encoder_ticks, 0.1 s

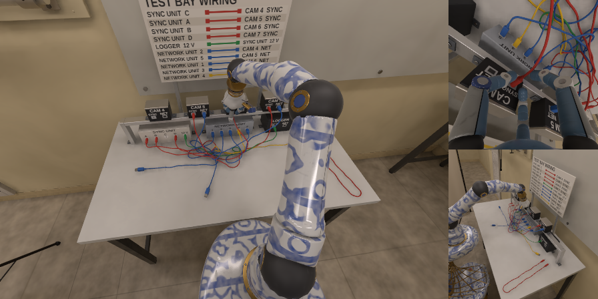R joints 25 40 42 79 -35 55 -77, 669 11 989, 30 -1 -95, -17 98 -6, 29, tips 0 -21 146, 19 11 147, -22 12 147. Torso joints 504. Base. Head -8 50. Camera 18 140 1524, 64 -9 -77, -14 -99 0
2327,2508,2526,2944,1651,2669,1169,29,0,-21,146,19,11,147,-22,12,147,504,0,0,2048,1957,2616

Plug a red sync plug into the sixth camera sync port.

2368,2443,2549,3010,1687,2676,1166,35,0,-24,146,20,12,147,-25,13,147,504,0,0,2048,1957,2616
